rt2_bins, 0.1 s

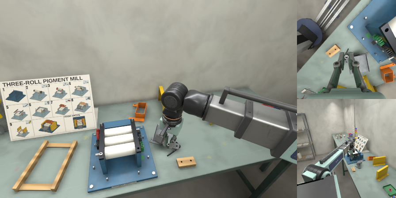R 494 -394 145, 0 0 -100, 75 -66 0, 12. Base. Camera 666 -21 648, -19 -79 -58, -98 22 1

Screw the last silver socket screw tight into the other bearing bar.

0 138 126 133 128 128 153 255 128 128 128
